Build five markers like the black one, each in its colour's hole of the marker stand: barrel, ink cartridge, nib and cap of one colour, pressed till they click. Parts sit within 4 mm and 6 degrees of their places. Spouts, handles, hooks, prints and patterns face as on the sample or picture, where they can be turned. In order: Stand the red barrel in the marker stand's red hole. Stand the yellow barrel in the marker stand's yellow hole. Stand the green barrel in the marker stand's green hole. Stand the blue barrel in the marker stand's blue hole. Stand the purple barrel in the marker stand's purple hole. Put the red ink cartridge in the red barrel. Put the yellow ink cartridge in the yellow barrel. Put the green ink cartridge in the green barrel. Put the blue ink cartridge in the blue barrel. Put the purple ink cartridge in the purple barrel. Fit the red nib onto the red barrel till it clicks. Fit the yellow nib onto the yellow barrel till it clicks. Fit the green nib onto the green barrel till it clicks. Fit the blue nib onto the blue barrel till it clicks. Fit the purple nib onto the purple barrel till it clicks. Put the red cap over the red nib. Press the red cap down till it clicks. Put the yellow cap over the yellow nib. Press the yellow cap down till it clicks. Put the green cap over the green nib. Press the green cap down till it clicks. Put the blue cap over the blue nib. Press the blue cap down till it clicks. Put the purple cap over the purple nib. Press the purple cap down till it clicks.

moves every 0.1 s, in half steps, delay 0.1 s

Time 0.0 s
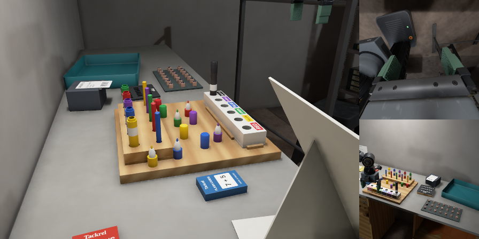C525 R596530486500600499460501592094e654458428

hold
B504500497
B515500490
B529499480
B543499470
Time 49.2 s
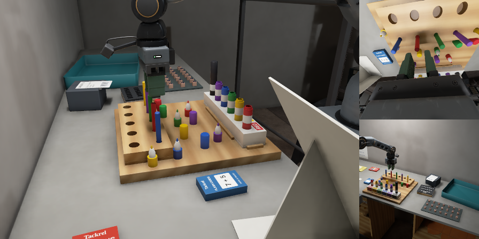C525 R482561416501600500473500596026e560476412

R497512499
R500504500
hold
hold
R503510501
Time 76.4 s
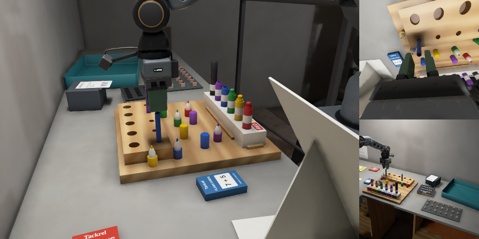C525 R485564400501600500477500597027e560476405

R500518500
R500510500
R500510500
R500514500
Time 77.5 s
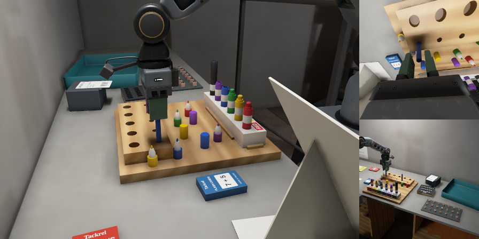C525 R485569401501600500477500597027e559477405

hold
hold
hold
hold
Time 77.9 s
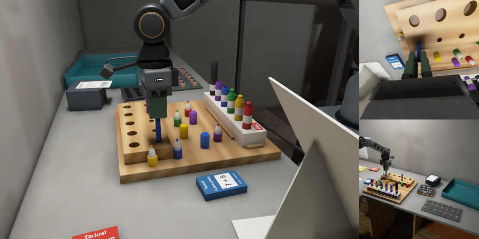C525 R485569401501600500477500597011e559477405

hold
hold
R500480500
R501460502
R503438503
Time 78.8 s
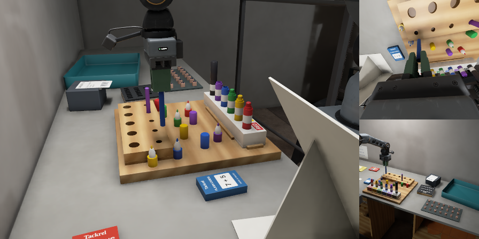C525 R489553405501600500477500597011e566472407

R573472579
R573474581
R574476583
R574476583
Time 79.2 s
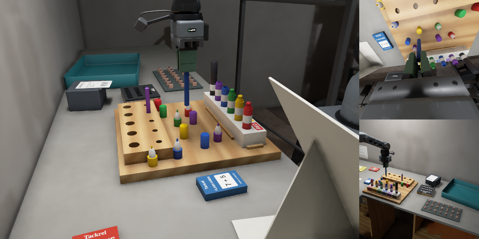C525 R505547423500600500477501597011e583463413

R576476582
R575476580
R573476581
R567482575
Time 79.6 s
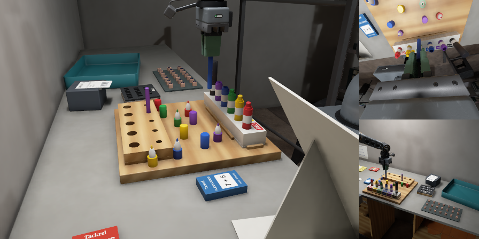C525 R519542437500600499477501597011e592459414

R557490563
R537506541
R517516520
R504516505
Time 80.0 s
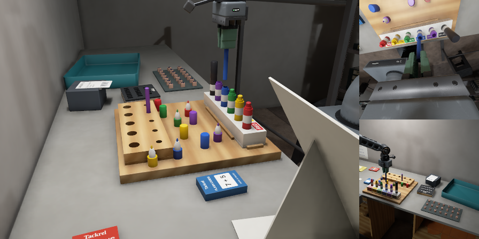C525 R529541448500600499477501597011e600458414

hold
hold
hold
R501512502
R501524502
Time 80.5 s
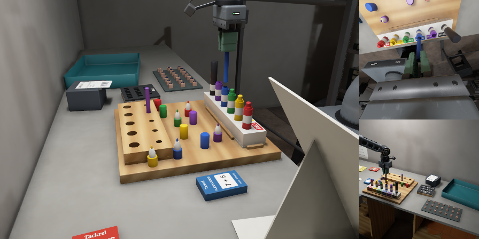C525 R529543448501600500477501597011e599458415

R500530500
R500530500
R500530500
R500528500
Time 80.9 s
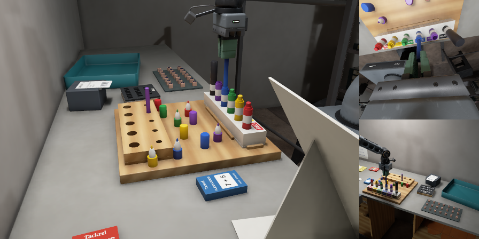C525 R529548448501600500477501597011e597459416

R500528500
R500532500
R500542500
R500552500
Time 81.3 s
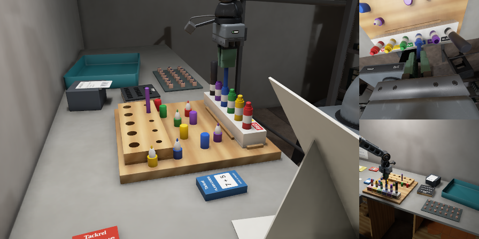C525 R529555448501600500477500597011e593460418

R500554500
R500546500
R500534500
R500522500
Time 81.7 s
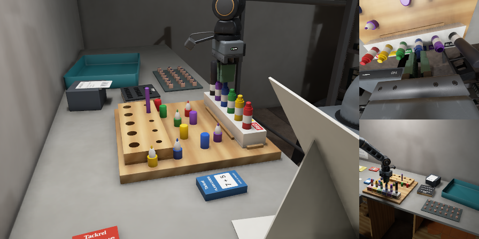C525 R529565448501600500477501597011e589461420

R500510500
hold
R500500500
hold
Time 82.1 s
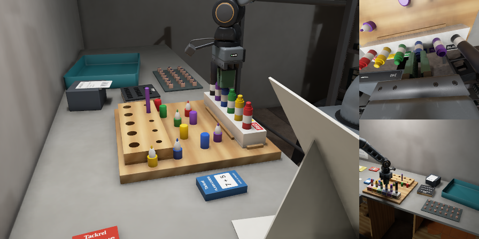C525 R530568448501600500477500597011e587462421

R500500500500500500516
hold
hold
hold
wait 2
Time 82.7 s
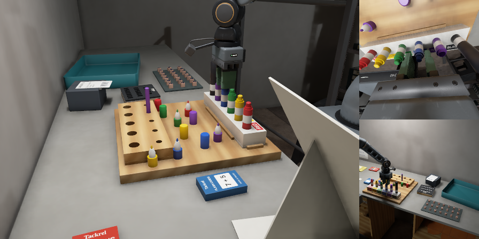C525 R530568448501600500477500597027e587462421

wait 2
R494484500
R485468499
R454468496
R422478492
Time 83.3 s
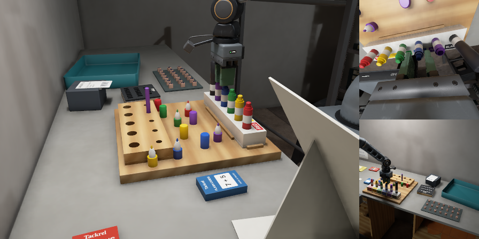C525 R528565448501600500477500597027e588461420

R398490490
R391492490
R391494490
R389496490
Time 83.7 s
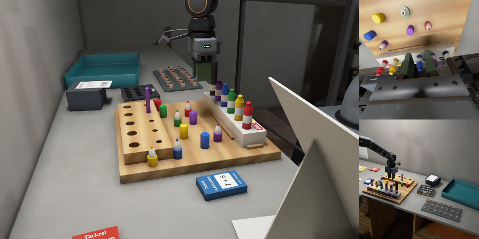C525 R507561447501600500477500597027e573468422

R387496491
R389496490
R400500491
R417506492
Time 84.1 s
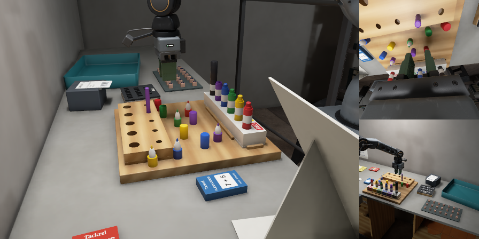C525 R486560445501600500477500597027e561477423

R448516496
R477522499
R494516500
hold
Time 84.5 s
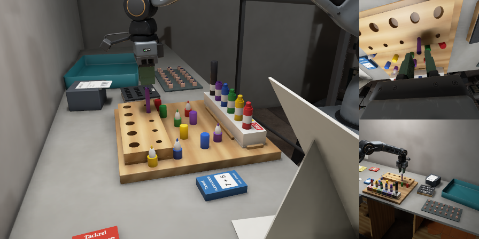C525 R475563444501600500477500597027e552486424

hold
hold
R500508500
R500518500
R500518500
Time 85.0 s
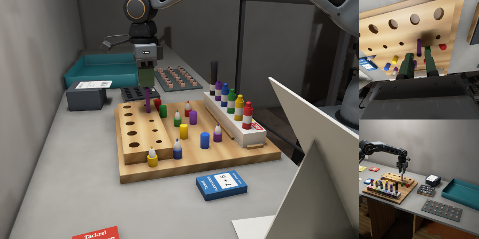C525 R474564444501600500477500597027e552487424

R500510500
R500508500
R500512500
R500510500
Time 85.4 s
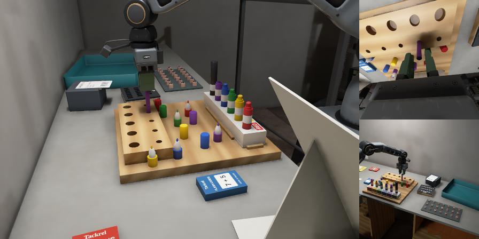C525 R474568444501600500477500597027e551488424

hold
hold
R500500500500500500473
hold
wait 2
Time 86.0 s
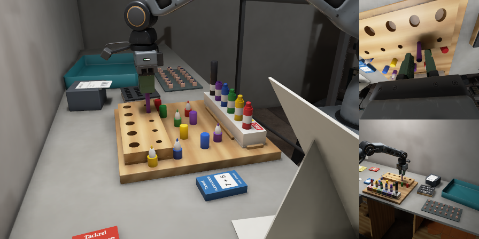C525 R474569444501600500477500597027e551488424

hold
hold
hold
hold
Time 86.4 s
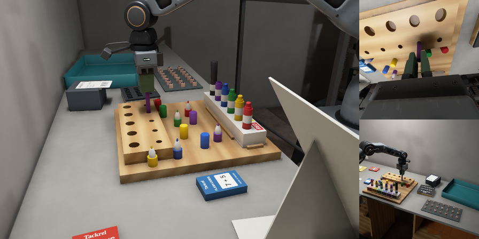C525 R474569444501600500477500597011e551488424

hold
hold
hold
hold
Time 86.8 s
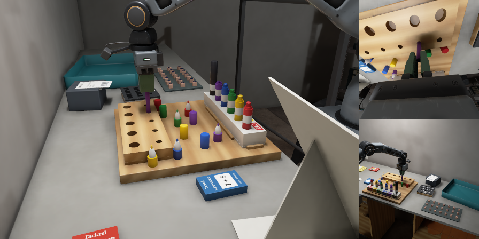C525 R474569444501600500477500597011e551488424

hold
hold
R500480500
R503460501
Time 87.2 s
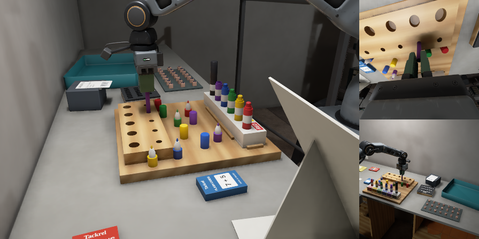C525 R474568444501600500477500597011e551488424

R505436503
R512426504
R540432514
R573450524
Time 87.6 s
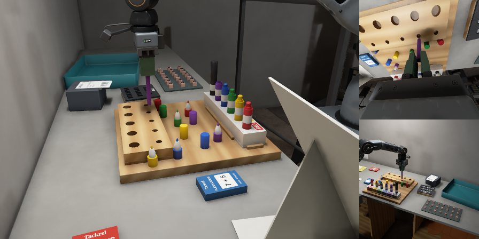C525 R476555445500600500477500597011e554484424

R595464532
R601468532
R604470533
R606470534
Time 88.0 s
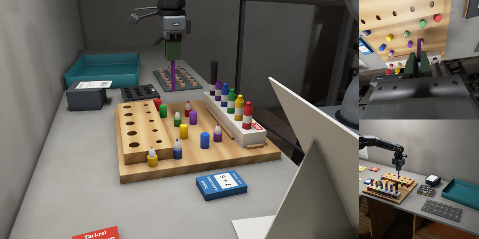C525 R495547451500600500477500597011e569471424

R606470534
R604472533
R593478532
R578486527
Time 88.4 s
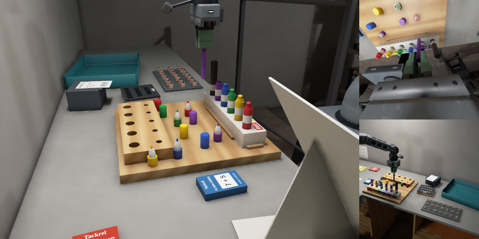C525 R519541458500600500477500597011e589461421

R552502516
R526514508
R508514504
hold
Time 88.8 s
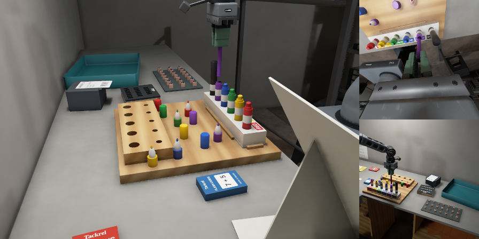C525 R526542460501600499477501597011e593460420

hold
hold
R500512500
R501526502
R501532502
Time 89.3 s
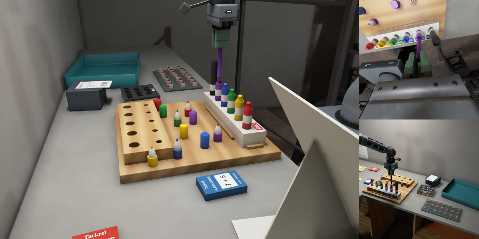C525 R526543460500600500477500597011e593460420

R500530500
R499528498
R500528500
R500528500
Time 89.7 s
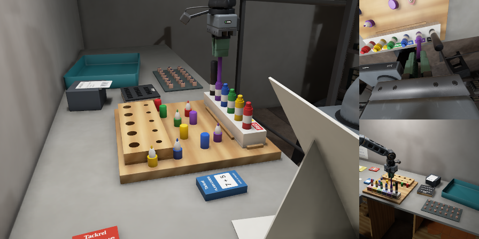C525 R526550460501600500477501597011e590461422

R500532500
R500542500
R498552501
R500554500
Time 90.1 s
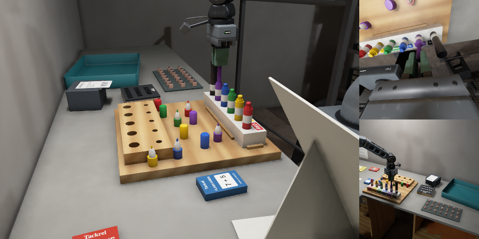C525 R526558461501600500477501597011e587463424

R500546500
R500534500
R500524500
R500512500
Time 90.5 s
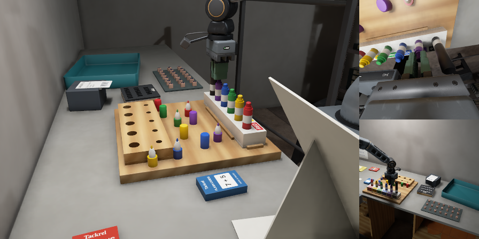C525 R526566461501600500477501597011e584464426

hold
hold
R500500500500500500516
hold
hold
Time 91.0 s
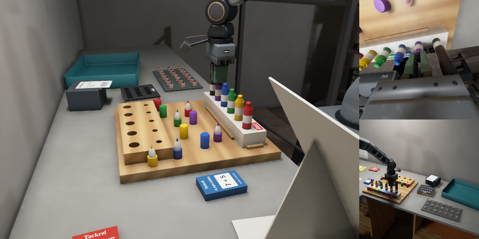C525 R526568461501600500477500597013e583464426

hold
hold
hold
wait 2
R498484501500502500503
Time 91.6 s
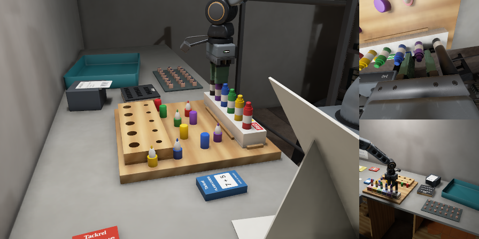C525 R527568460501600500477500597027e583464426

R496470499500504500500
R485470494500512500500
R472482490500520500500
R455502485500530500500
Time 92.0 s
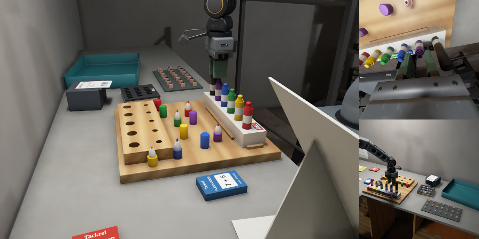C525 R523563460501600500485500599030e583464425

R446518482500536500500
R441530482500540500500
R439536482500540500500
R444538483498538501500
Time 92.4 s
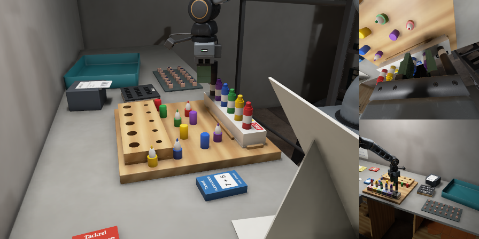C525 R512568456501600500512500599030e574469426

R451536485498538501500
R465532489501538502500
R477530493501534502500
R488524496500526500500
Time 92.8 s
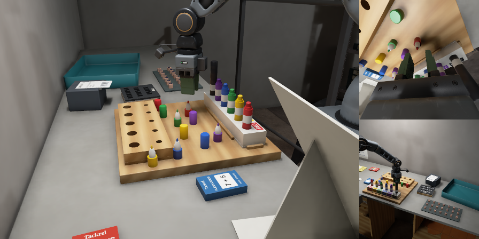C525 R504574454501600500535500594030e567473427

R496518499500516500500
hold
R503502501500502500500
R500500500
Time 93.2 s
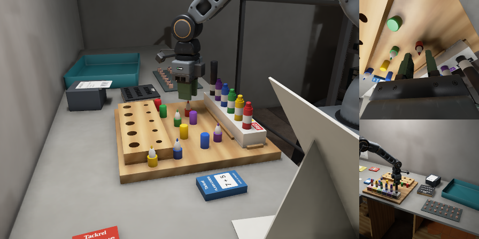C525 R503577454501600500544500590030e565475428

R500500500
R500502500
R500512500
R500524500
R500534500
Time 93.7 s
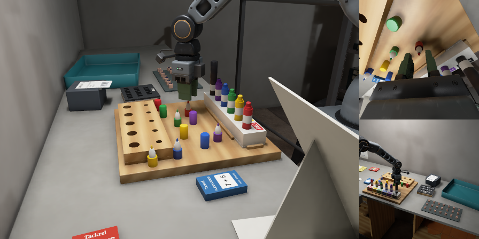C525 R503578454501600500545500589030e564476428

R500538500
R500534500
R500524500
hold
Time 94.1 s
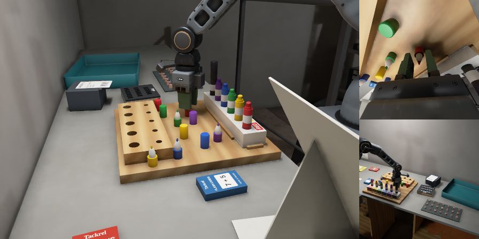C525 R503586454501600499545500589030e561479429

hold
hold
hold
R500500500500500500470
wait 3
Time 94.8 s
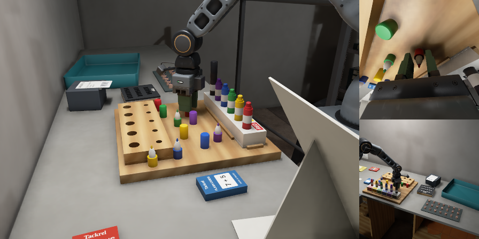C525 R503587454501600500545500589030e561479430

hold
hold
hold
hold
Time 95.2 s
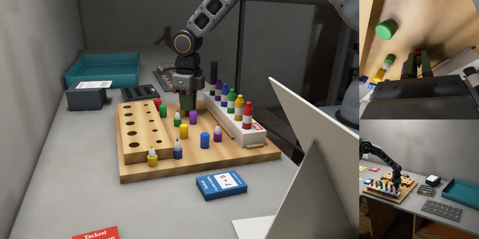C525 R503587454501600500545500589013e561479430

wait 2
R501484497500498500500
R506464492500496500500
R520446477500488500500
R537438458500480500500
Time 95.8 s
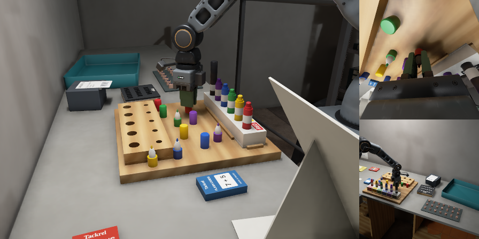C525 R504582453501600500543500590014e562477429

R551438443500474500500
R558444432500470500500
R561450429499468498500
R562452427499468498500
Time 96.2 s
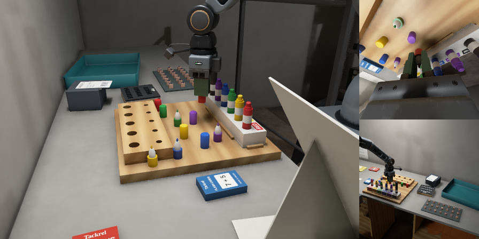C525 R516569439500600500522500598013e579465419

R562452427499468498500
R562452427497466499500
R563452429497466499500
R561454429500468500500
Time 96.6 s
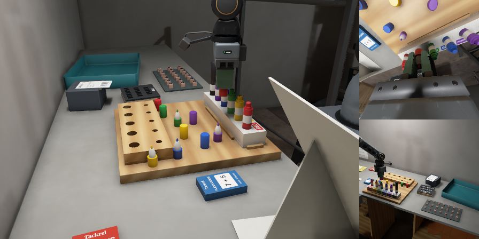C525 R527560425501600500501500600013e591460413

R554462436500470500500
R546474447499472498500
R529496467499480498500
R513512483499488498500
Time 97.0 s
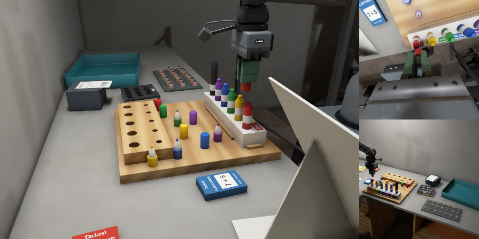C525 R538553413500600500479500598013e609457409

hold
R500506500
hold
R500500500
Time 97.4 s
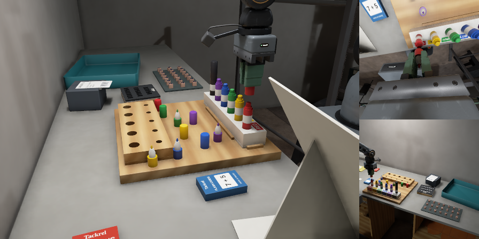C525 R538555412501600500477500597013e608457409

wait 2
R500508500
R500518500
R500528500
R500532500
